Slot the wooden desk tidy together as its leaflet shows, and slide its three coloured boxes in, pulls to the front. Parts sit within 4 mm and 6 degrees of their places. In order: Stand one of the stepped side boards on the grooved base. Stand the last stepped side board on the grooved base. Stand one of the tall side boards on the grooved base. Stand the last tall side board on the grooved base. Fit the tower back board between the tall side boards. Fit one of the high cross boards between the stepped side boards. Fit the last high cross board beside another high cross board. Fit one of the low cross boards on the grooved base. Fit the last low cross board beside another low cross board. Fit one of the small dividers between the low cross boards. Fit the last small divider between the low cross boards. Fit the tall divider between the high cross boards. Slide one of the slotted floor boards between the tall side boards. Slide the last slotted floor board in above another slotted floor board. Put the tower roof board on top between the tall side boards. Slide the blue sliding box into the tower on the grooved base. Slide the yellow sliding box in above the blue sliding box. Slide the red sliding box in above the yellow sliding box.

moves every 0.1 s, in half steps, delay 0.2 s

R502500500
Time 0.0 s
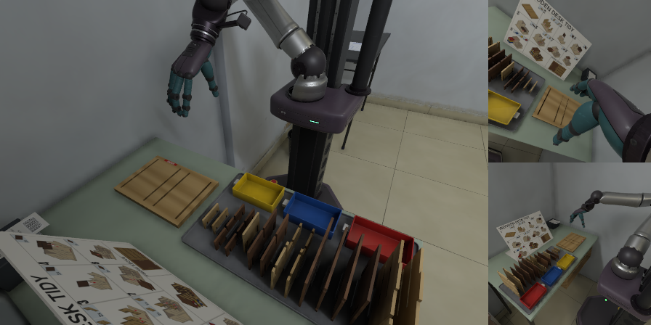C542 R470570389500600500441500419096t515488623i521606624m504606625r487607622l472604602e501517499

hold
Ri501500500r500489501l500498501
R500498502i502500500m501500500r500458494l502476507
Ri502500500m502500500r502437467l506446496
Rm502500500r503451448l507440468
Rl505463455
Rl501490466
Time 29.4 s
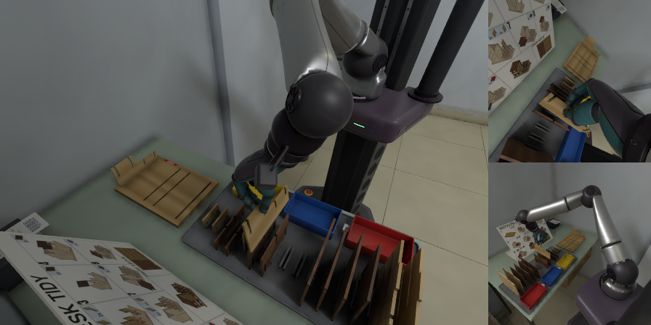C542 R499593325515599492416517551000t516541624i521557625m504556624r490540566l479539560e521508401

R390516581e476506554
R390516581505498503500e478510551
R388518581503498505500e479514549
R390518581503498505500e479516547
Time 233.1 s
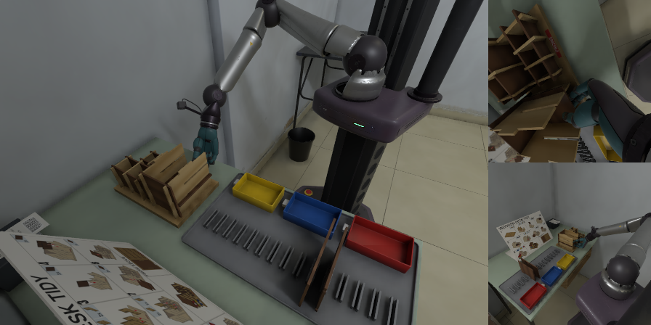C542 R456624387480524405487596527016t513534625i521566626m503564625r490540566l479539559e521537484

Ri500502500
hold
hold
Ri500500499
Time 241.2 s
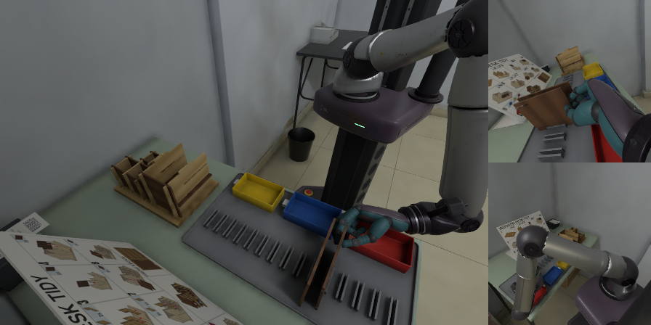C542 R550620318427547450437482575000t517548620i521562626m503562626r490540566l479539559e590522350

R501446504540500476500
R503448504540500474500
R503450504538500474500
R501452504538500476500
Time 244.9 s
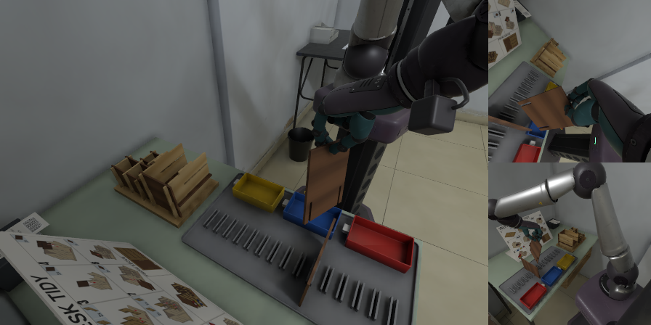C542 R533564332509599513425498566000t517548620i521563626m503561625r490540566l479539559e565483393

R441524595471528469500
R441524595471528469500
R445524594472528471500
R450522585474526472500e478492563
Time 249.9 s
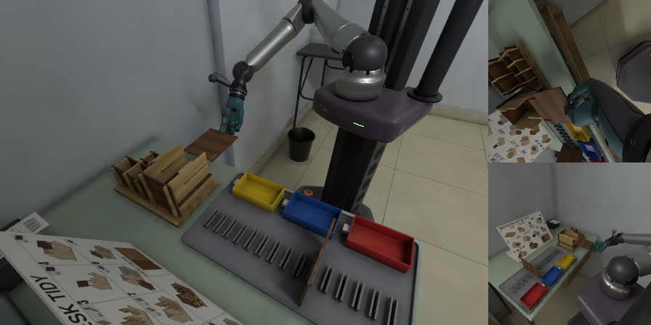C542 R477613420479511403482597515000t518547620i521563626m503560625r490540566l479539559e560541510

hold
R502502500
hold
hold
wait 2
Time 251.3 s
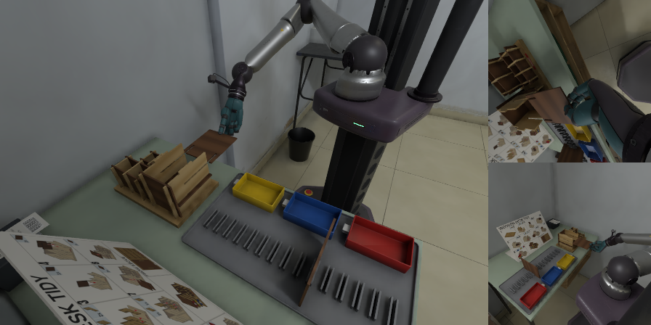C542 R476613419479511403482597515000t518547620i521563626m503560625r490540566l479539559e559541510

R501500496500502500500
R499500494
hold
R496498493
R496498493
R496498491
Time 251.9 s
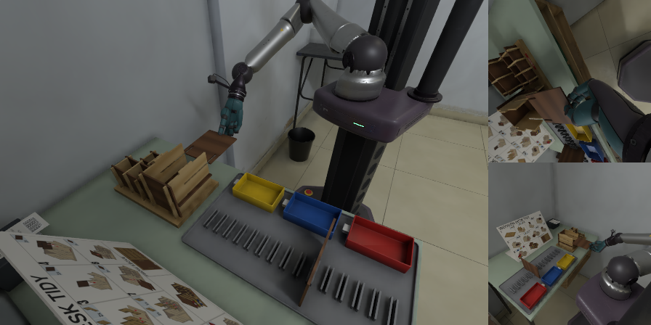C542 R476614418479511403482597515000t518547620i521563626m503560625r490540566l479539559e558541509

hold
hold
hold
hold
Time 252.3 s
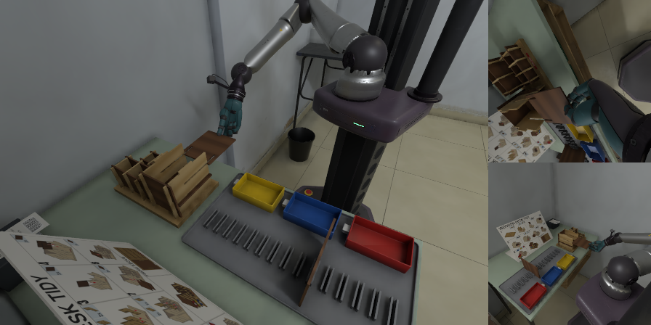C542 R475613417478511403482597515000t518547620i521563626m503560625r490540566l479539559e557541509

R498500498
R495500497
R493498493
R494496491
R494496489
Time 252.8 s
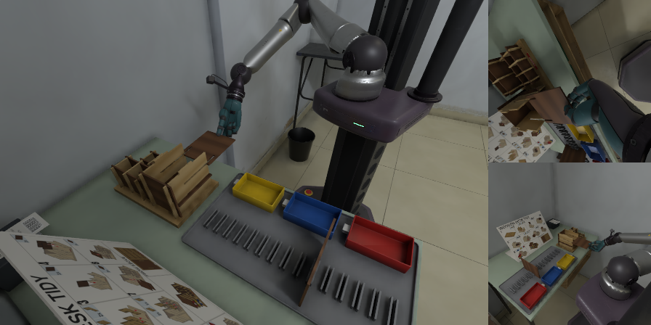C542 R474614417479511403482597515000t518547620i521563626m503560625r490540566l479539559e556541509

R493496487
R493498487
R491498485
R491500484
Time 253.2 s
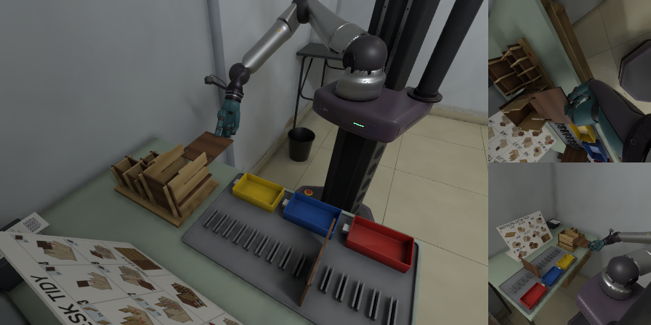C542 R473613415478511403482597515000t518547620i521563626m503560625r490540566l479539559e554540508

R491502484
R493502485
R495500485
hold
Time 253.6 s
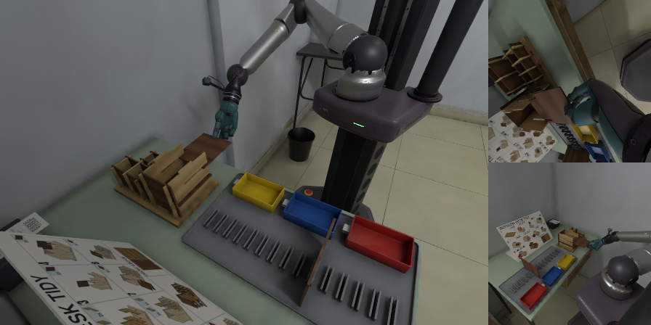C542 R471613412478511403482597515000t518547620i521563626m503560625r490540566l479539559e551540507

R499498494
hold
hold
R499500494
R496500491
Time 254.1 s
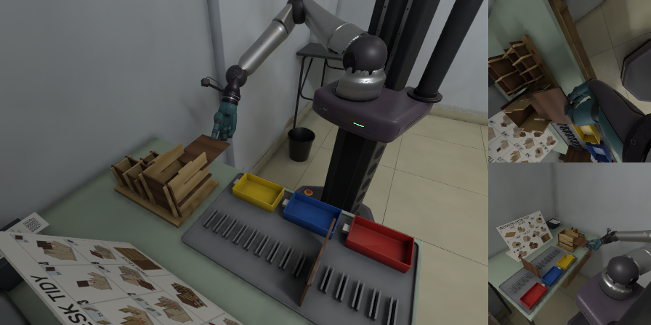C542 R471613411478511403482597515000t518547620i521563626m503560625r490540566l479539559e550540506

R493500485
R493498483
R491496477504498497500
R489492474505498497500
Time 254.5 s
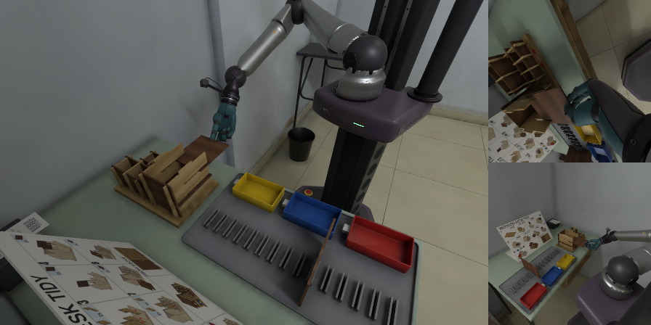C542 R470613409479511403482597515000t518547620i521563626m503560625r490540566l479539559e548540505

R487492466505500497500e464480474
R484496462e465490476
R482500459500500500500
R478500460498500502500
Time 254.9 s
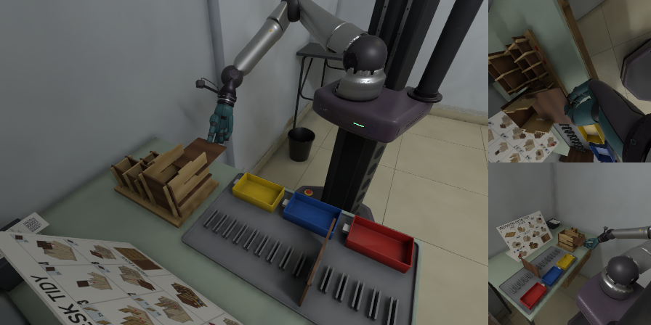C542 R467613405479514403484597518000t518547620i521563626m503560625r490540566l479539559e543537501

R479500463
R482500469
R488500480
hold
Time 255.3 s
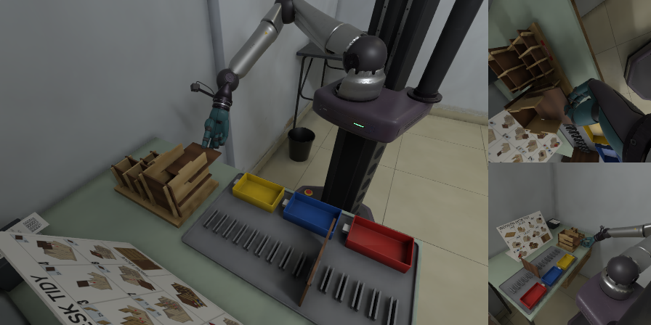C542 R464613399479513403483597517000t518547620i521563626m503560625r490540566l479539559e537538498

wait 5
R502498500
hold
hold
hold
R500498498
R499498494
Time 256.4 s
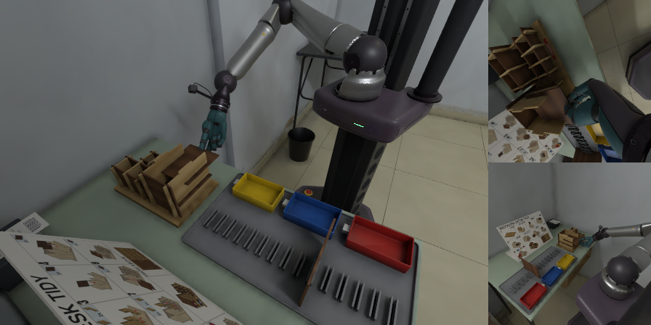C542 R463613397479513403483597517000t518547620i521563626m503560625r490540566l479539559e536538497

R498498492
R496498491
R496498493
R497498495
hold
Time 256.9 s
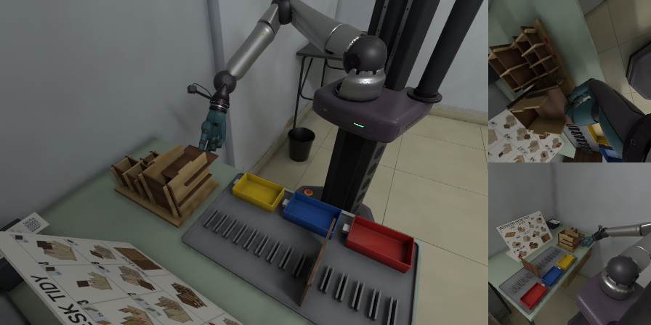C542 R462613396479513403483597517000t518547620i521563626m503560625r490540566l479539559e535538496

R502498498500500500500
hold
hold
R493500485
R484500471498500500500e475514485
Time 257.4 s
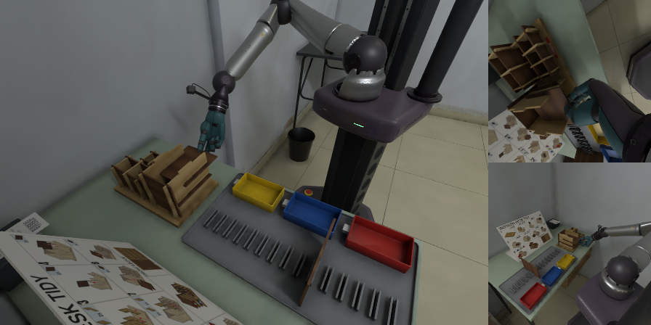C542 R461613396479513403483597517000t518547620i521563626m503560625r490540566l479539559e534538496

R478500460e468518480
R478500460
R482500469
R490498480
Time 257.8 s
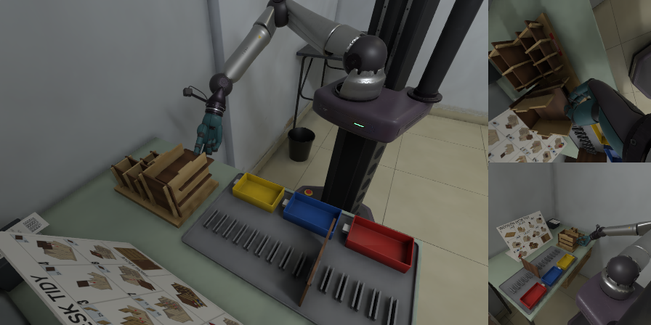C542 R458613390479513403483597516000t518547620i521563626m503560625r490540566l479539559e530540493

R496498489
hold
hold
hold
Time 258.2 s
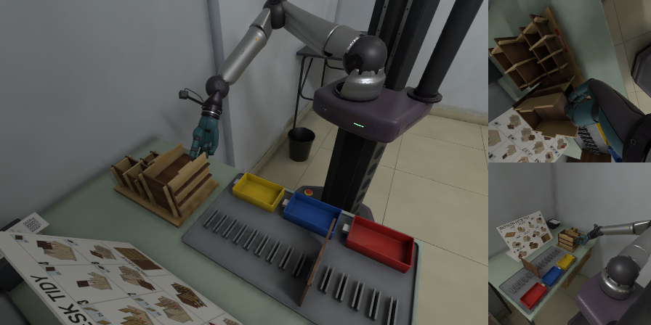C542 R457613388479513403483597516000t518547620i521563626m503560625r490540566l479539559e528540491

Rt497491503i500503500m500503499
Rt496486505
Rt496485505m500503500
Rt498494502i500503500m500504501
Rt500503499
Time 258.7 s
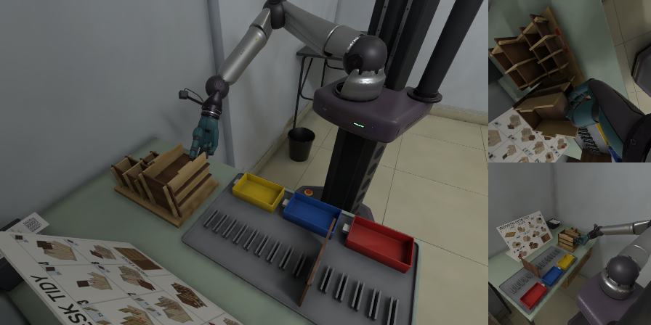C542 R456613388479513403483597516008t515540623i521565626m503562624r490540566l479539559e528540491

Rt501507499
Rt501506499
Rt500504499
hold
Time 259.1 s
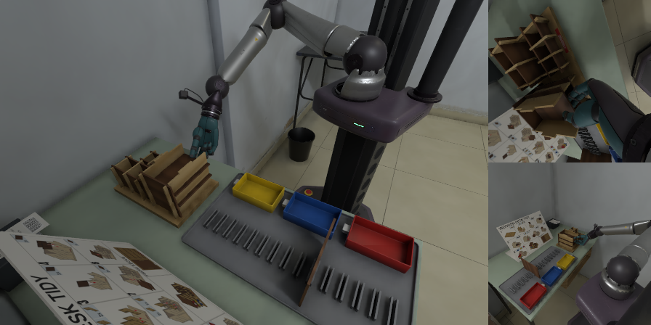C542 R457613388479512403483597516014t514538624i521568626m503566625r490540566l479539559e528540491

hold
R514504520t501491501i502493500m503496501
R528508539500500502500
R549508553509498504500i502495499m502496500
R567502548520494506500
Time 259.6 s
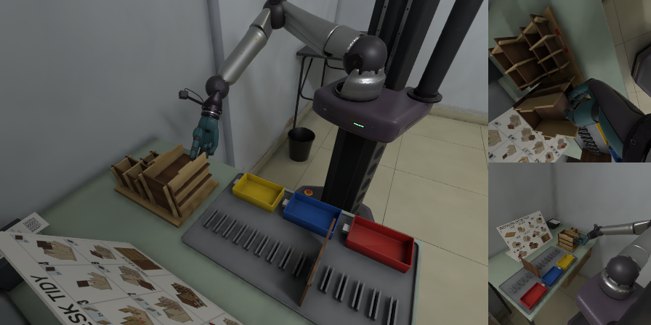C542 R457614389479513403483597516013t515537624i522565626m505564626r490540566l479539559e530541493

R571498521532488508500
R566498491540486508500
R561498468545484510500e478340376
R557496458545484511500
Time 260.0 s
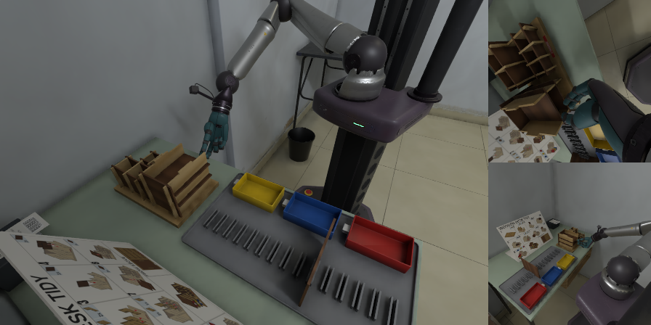C542 R467615396482523404479594526014t515532625i523562625m506562625r490540566l479539559e534528491

R557496456545484511500
R557494456547484511500
R555494457547486511500
R555494457547486513500
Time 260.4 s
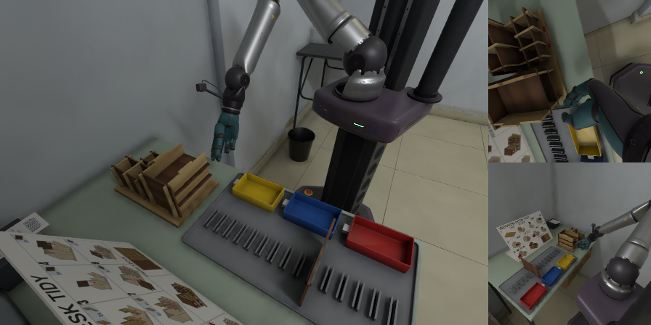C542 R477616390489546412470583547014t515532625i523562625m506561625r490540566l479539559e531503465

R555494457545486513500
R557492456545484511500
R556492454545484511500
R556494454545484511500e554474373
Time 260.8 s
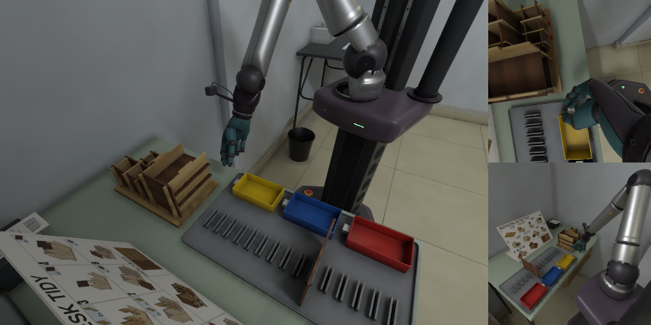C542 R486616383492567426461566564014t515532625i523562625m506561625r490540566l479539559e537488432

R556496454545484513500e546486391
R556498454545484513500e535494409
R559498456547484513500
R560500453545486513500
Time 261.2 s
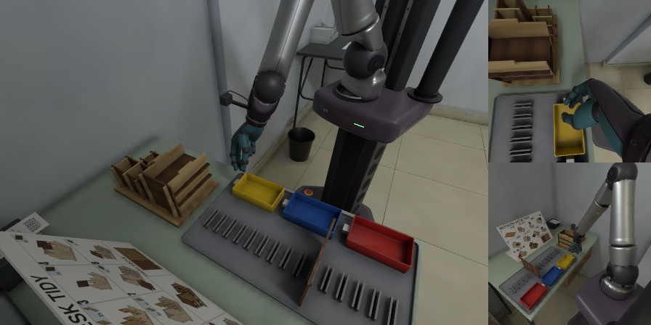C542 R495616376493583445451545574014t515532625i523562625m506561625r490540566l479539559e545484413

R569502448538488519500
R580504441529488525500
R586504442512492532500
R589504444498496539500
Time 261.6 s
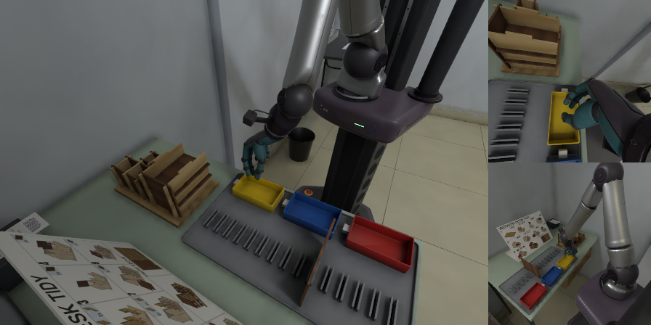C542 R505617369489593466442522578014t515532625i523562625m506561625r490540566l479539559e549486401

R588506448488498541500
R586508448484498542500
R586508448482498542500
R584508449482498542500
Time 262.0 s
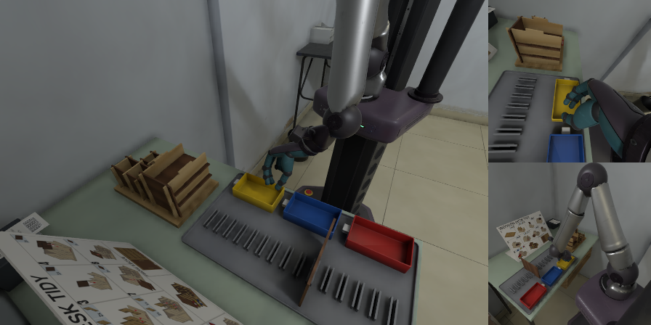C542 R519618359470589466437508577014t515532625i523562625m506561625r490540566l479539559e556490387

R586508448482498544500
R584508449482498544500
R586510448484498544500
R584510449486496543500
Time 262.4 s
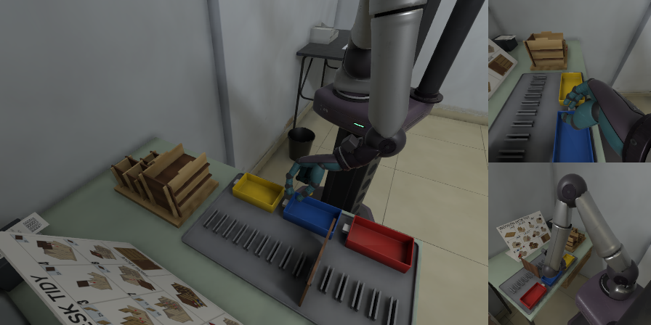C542 R531619350450576458435499576014t515532625i523562625m506561625r490540566l479539559e565499369

R581514443486496543500
R572516439488498543500
R543522439490498533500
R513524444494498522500
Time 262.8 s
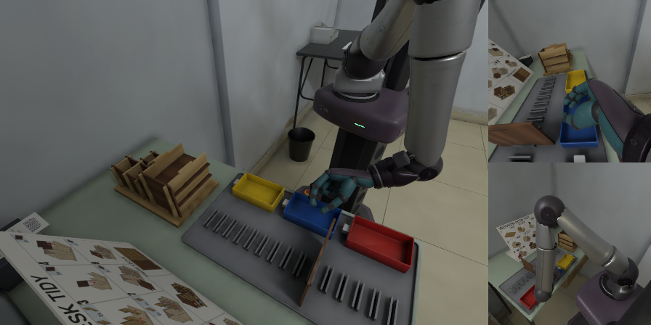C542 R544620340434558452435489575014t515532625i523562625m506561625r490540566l479539559e579514355

R497518462
hold
R497502495498500500500
hold
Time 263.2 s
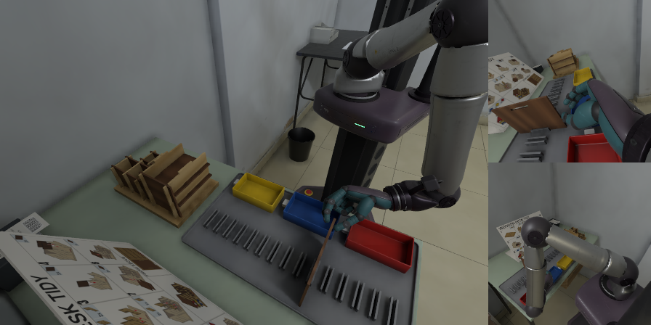C542 R547623332428548450436483575014t515532625i523562625m506561625r490540566l479539559e584522350

hold
R500498502
hold
hold
R501498504
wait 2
R494498489503500504500
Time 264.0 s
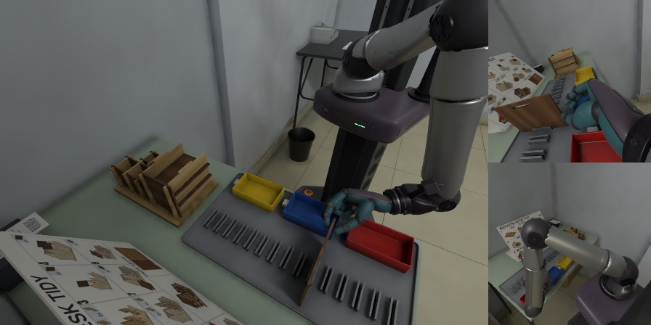C542 R547623331428547449436484575014t515532625i523562625m506561625r490540566l479539559e583522350

R488498478505500507500
R482498471
R482498473503500505500
R487498476
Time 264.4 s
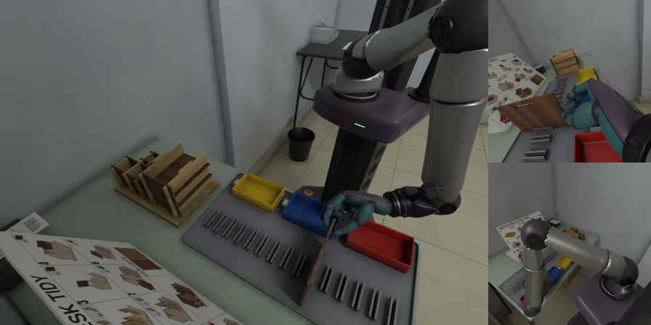C542 R545623328427547450437480575014t515532625i523562625m506561625r490540566l479539559e583523349

R490498482
R495500487
hold
hold
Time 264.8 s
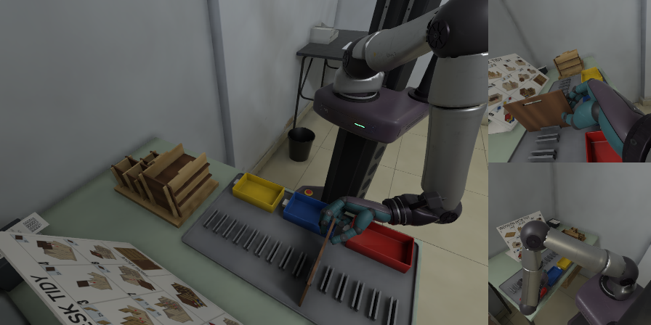C542 R543623324426546451437479575014t515532625i523562625m506561625r490540566l479539559e583524349

R500498502
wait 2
Rt501512497i498497500m499498500
Rt502514496
Rt502513496i498498500
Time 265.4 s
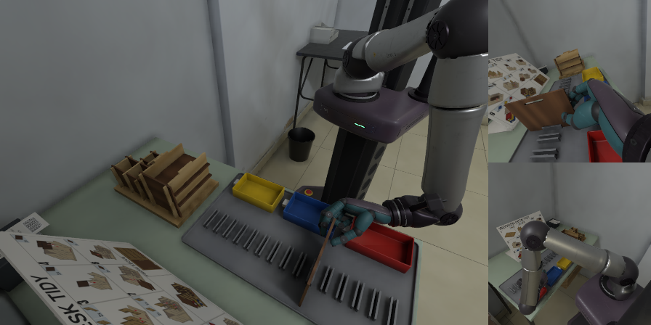C542 R543623324426546451437479575011t515535624i523561625m506561625r490540566l479539559e583525349

Rt502512496m499500500
Rt502513495i499499500m499499500
Rt502514493i499497499m499498499
Rt501514493i499495499m499496498
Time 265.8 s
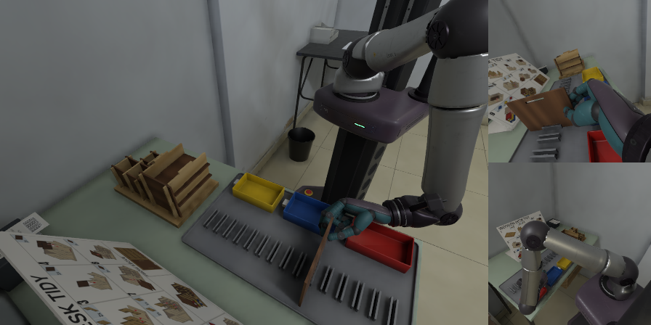C542 R543623324426546451437479575001t517546621i521562626m505561626r490540566l479539559e583525349

Rt501513493m499494497
Ri500493498
Rt500511495i501493498
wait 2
R501486504505500495500
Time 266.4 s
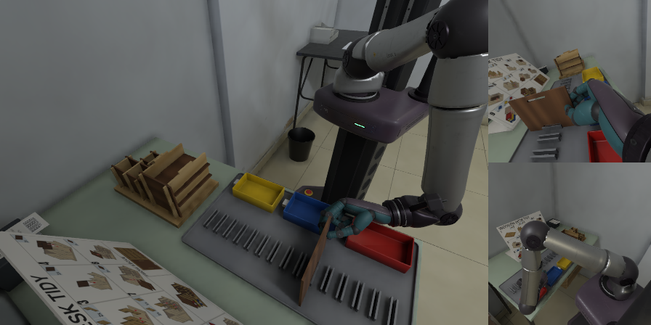C542 R543623324426546451437479575000t517549620i521563626m503562626r490540566l479539559e583525349

R501472504515500491500
R501456504524500485500
R501448504531500480500
R501442504536500477500
R501440504538500476500
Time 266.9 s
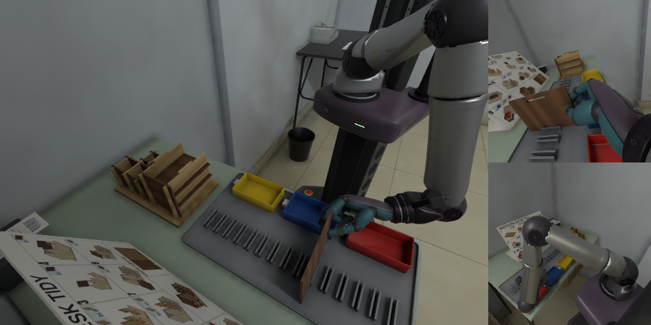C542 R544619324429554455436476573000t517549620i521563626m503562626r490540566l479539559e580517353

R501440504540500476500
R503440504540500476500
R500444502540500476500
R500448502540500474500
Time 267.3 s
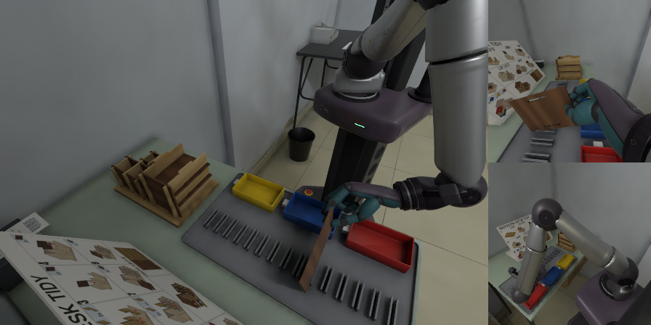C542 R544610325438572469432470567000t517549620i521563626m503562626r490540566l479539559e574506361

R498452500540500474500
R497454496540500474500
R495460493540500476500
R492464491540500476500
